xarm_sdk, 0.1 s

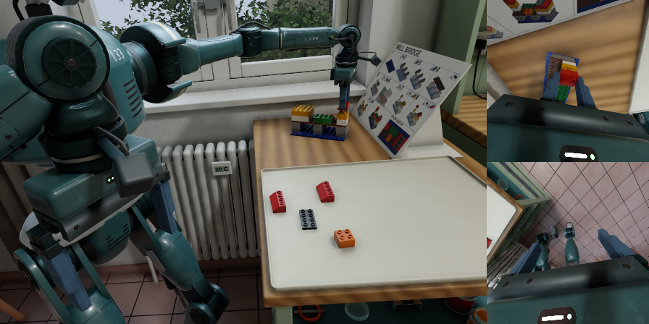R 376 -178 1075, 0 0 -100, 0 -100 0, 110. L 365 689 973, 0 0 -100, 7 -100 0, 30. Base. Camera 636 -314 1315, -50 73 -47, 84 53 -9
right.set_servo_cartesian([376.5, -178.2, 1075.3, -180.0, 0.0, 0.0])
right.set_gripper_position(850)
left.set_servo_cartesian([365.3, 689.2, 973.1, 179.9, -0.2, 4.3])
left.set_gripper_position(234)
base.move(0.0, 0.0, 0.0)

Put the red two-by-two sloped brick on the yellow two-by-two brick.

right.set_servo_cartesian([376.4, -178.3, 1075.4, -180.0, 0.0, 0.0])
left.set_servo_cartesian([365.4, 689.2, 964.1, 179.9, -0.3, 4.3])
left.set_gripper_position(3)
base.move(-0.1, 0.1, 0.0)
